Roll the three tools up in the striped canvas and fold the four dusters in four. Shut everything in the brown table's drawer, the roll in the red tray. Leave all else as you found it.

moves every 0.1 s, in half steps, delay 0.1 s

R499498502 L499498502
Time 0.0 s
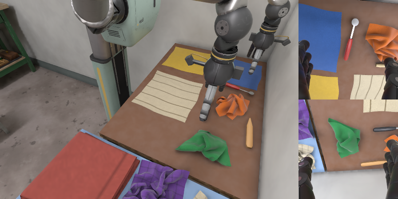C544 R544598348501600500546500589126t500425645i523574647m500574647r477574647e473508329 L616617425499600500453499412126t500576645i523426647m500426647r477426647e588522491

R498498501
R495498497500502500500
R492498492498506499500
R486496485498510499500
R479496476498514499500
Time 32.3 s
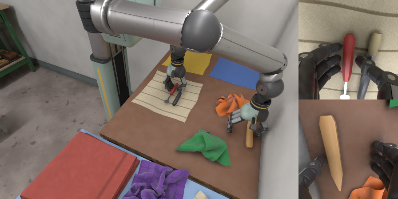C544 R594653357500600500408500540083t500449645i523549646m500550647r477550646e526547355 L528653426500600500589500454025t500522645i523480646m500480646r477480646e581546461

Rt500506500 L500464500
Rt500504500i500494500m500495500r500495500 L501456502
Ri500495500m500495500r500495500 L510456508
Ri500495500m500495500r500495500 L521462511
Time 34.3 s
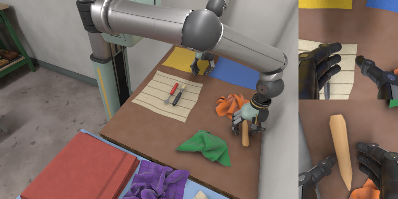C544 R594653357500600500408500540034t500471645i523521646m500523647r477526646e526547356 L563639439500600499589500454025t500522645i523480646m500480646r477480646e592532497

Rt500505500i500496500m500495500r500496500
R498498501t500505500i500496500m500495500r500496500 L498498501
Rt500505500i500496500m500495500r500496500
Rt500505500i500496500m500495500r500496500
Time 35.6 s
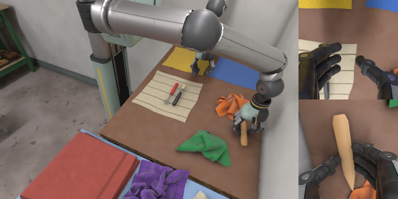C544 R594653358500600499408500540020t500479645i523514647m500516647r477517646e526547355 L563639439500600500589500454025t500522645i523480646m500480646r477480646e592532497

R496484501i500493497m500492497
R496488501
hold
R498496501
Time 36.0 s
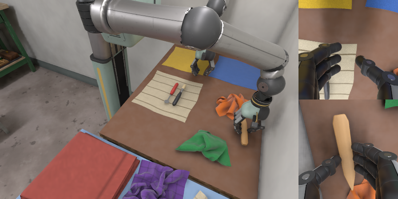C544 R594650358500600499408500540019t500479645i523514646m500515647r477517646e526545355 L563639439500600500589500454025t500522645i523480646m500480646r477480646e592532497

hold
hold
R492480502
R487462505
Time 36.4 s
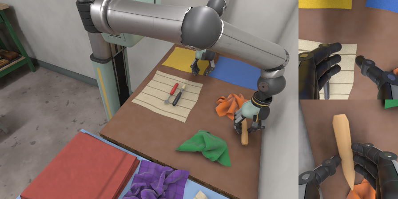C544 R594650358500600499408500540019t500479645i523514646m500515647r477517646e526545355 L563639439500600500589500454025t500522645i523480646m500480646r477480646e592532497

R474446513499502498500
R459444525500504500500
R442462538500504500500
R434482548500504500500
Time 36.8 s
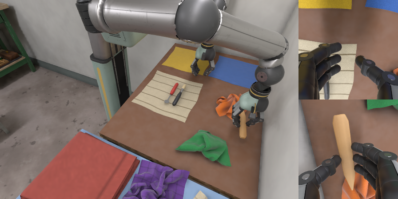C544 R588640360500600499409501541019t500479645i523514646m500515647r477517646e521537349 L563639439500600500589500454025t500522645i523480646m500480646r477480646e592532497

R430492555501504502500
R432494557501504502500
R433496559e481490484
R433496561502502499500
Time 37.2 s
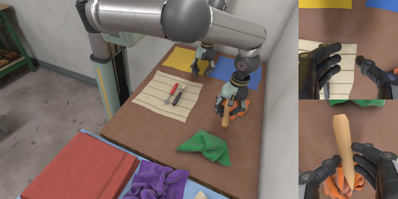C544 R574638372500600499410501544019t500479645i523514646m500515647r477517646e514535342 L563639439500600500589500454025t500522645i523480646m500480646r477480646e592532497

R433496561500504500500
R433498561501504502500
R435500560
R436502562501502502500
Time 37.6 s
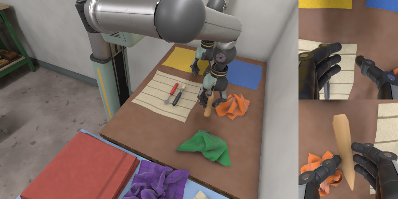C544 R559637384501600499411501546019t500479645i523514646m500515647r477517646e511534340 L563638439500600500589500454025t500522645i523480646m500480646r477480646e592532497

R438502564500504500500e510500508
R437502566e516500512
R438504564500502500500e521506517
R438508564500504500500e526512522
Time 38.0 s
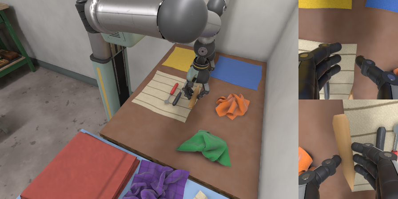C544 R546638398501600499412501548019t500479645i523514646m500515647r477517646e513534342 L563638439500600500589500454025t500522645i523480646m500480646r477480646e592532497

R439516559e529518525
R441522552e530522527
R451526542
R468524527502500501500
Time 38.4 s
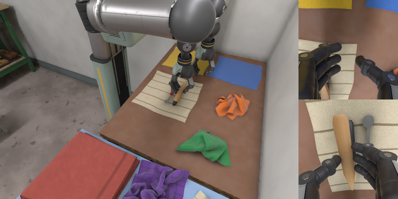C544 R532641411501600499413501549019t500479645i523514646m500515647r477517646e520538348 L563639439500600500589500454025t500522645i523480646m500480646r477480646e592532497

R483516513
hold
hold
hold
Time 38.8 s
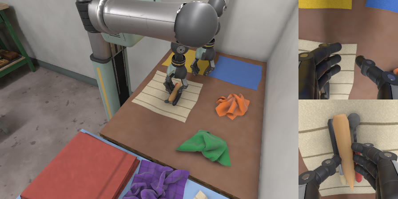C544 R528645414500600500413500549019t500479645i523514646m500515647r477517646e522541350 L563639439500600500589500454025t500522645i523480646m500480646r477480646e592532497

hold
R498502501
R498506501
R498508501
R498508501
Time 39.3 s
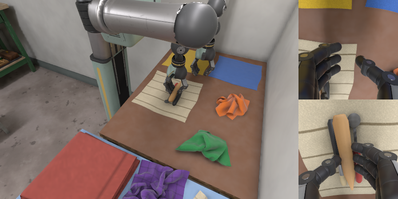C544 R528646414500600500413500550019t500479645i523514646m500515647r477517646e522542350 L563639439500600500589500454025t500522645i523480646m500480646r477480646e592532497

R498508501
R498508501
R498508501
R500506500
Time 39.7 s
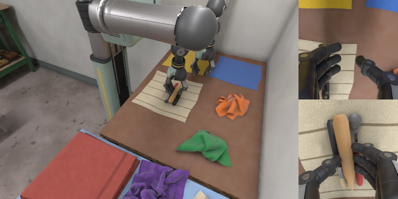C544 R528648414500600500413500549019t500479645i523514646m500515647r477517646e522543350 L563639439500600500589500454025t500522645i523480646m500480646r477480646e592532497

R500504500
R498500501t500512496i500493498
hold
R498500501
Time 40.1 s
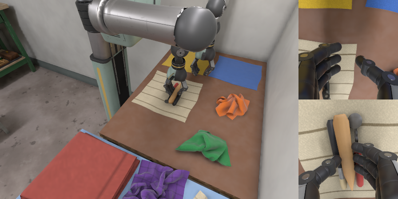C544 R528648414500600500413500549019t500479645i523514646m500516647r477517646e522544350 L563639439500600500589500454025t500522645i523480646m500480646r477480646e592532497

hold
hold
hold
Rt500506498i500496499m500496499r500497499
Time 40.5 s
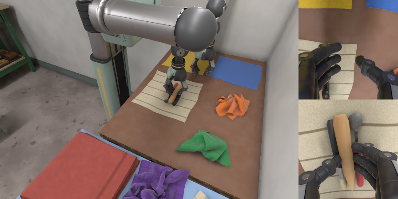C544 R528648414500600500413500549019t500479645i523514646m500516647r477517646e522544350 L563639439500600500589500454025t500522645i523480646m500480646r477480646e592532497

Rt500501500i500499500m500499500r500499500
Rt500499500i500501500m500501500r500501500
hold
Rt500499500i500501500m500501500r500502500
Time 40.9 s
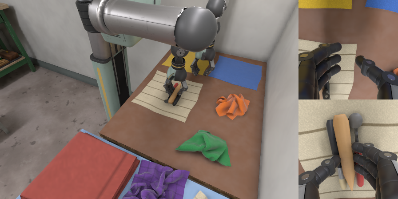C544 R528648414500600500413500549021t500477645i523515647m500516647r477518646e522544350 L563639439500600500589500454025t500522645i523480646m500480646r477480646e592532497

Ri500501500m500501500
Rt500495500i500505500m500505500r500506500
Rt500492500i500510500m500509500r500509500
Rt500491500r500507500
